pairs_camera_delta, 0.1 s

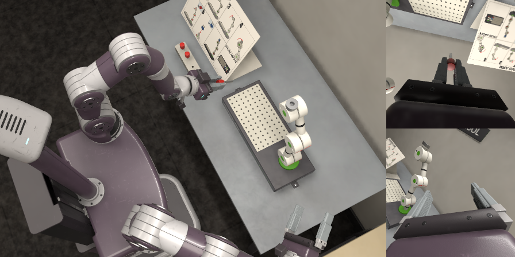R 333 237 1144, 41 -89 22, 53 4 -85, 94. L 91 -161 1446, 76 -14 64, -45 -83 34, 20. Base. Camera 1619, -5 -34 -94

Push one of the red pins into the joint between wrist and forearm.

R: position x=+0 y=+0 z=+0 | L: position x=+19 y=+28 z=-40 rotation rx=+0.8 ry=+9.2 rz=-1.3 grip=-20 | base forward=+0 left=+0 turn_left=+0.0
